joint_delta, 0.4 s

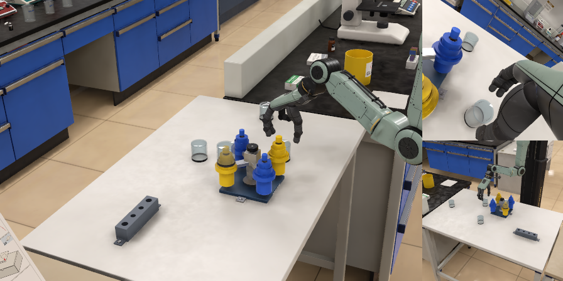R joints 3 -2 116 8 -78 -12, 549 21 921, 0 1 -100, 99 17 0, 75, tips 19 8 149, 31 102 150, 8 102 150, -13 48 80. Torso joints 741. Base. Camera -545 1249 1755, 68 -58 -46, -66 -75 -3

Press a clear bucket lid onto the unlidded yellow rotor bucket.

R498498497496506500497t500503500i500498500m500498500r500500500
